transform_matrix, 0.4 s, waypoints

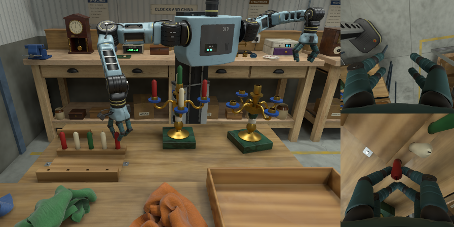R 227 -539 77, 0 0 -100, -94 -33 0, 13, tips 19 -15 129, 19 14 129, -19 5 127, -19 -5 126. L 261 470 312, 0 0 -100, 57 82 0, 52, tips 19 34 131, 19 -34 131, -19 -34 131, -19 34 131. Base. Camera 1092 -750 574, -81 41 -42, 45 89 1
right matrix: 0.332 -0.943 -0.002 0.227 -0.943 -0.332 0.000 -0.539 -0.001 0.002 -1.000 0.077; gripper: 0.013; thumb: 0.019 -0.015 0.129; index: 0.019 0.014 0.129; middle: -0.019 0.005 0.127; ring: -0.019 -0.005 0.126
left matrix: -0.820 0.572 -0.002 0.261 0.572 0.820 0.000 0.470 0.001 -0.001 -1.000 0.312; gripper: 0.052; thumb: 0.019 0.034 0.131; index: 0.019 -0.034 0.131; middle: -0.019 -0.034 0.131; ring: -0.019 0.034 0.131
base: 0.000 0.000 0.000

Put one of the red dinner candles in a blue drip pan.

right matrix: 0.332 -0.943 -0.002 0.228 -0.943 -0.332 0.000 -0.539 -0.001 0.002 -1.000 0.098; gripper: 0.000; thumb: 0.019 0.012 0.114; index: 0.019 -0.025 0.102; middle: -0.019 -0.025 0.104; ring: -0.019 0.024 0.104
left matrix: -0.820 0.572 -0.002 0.261 0.572 0.820 0.000 0.470 0.002 -0.001 -1.000 0.312; ring: -0.019 0.035 0.131
